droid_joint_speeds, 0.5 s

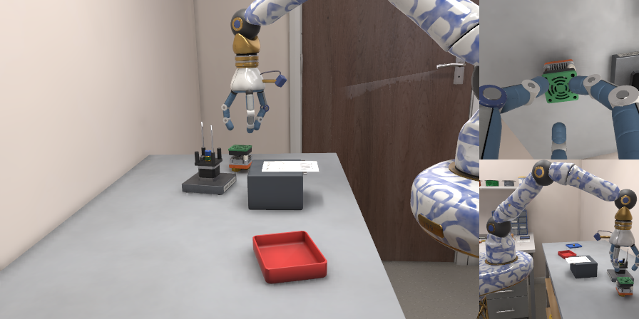R joints 54 42 3 73 -2 65 -70, 405 -438 122, 0 1 -100, 94 33 1, 47, tips 0 -21 147, 18 10 147, -46 27 146. Torso joints 509. Base. Camera 699 593 322, -24 -94 -26, -97 26 -4

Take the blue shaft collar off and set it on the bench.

[-0.18, -0.09, -0.14, -0.19, 0.10, 0.28, 0.74, 0.77, 0.000, 0.000, 0.000, 0.000, 0.000, 0.000, 0.031, -0.018, 0.000, 0.000, 0.000, 0.000, 0.000]
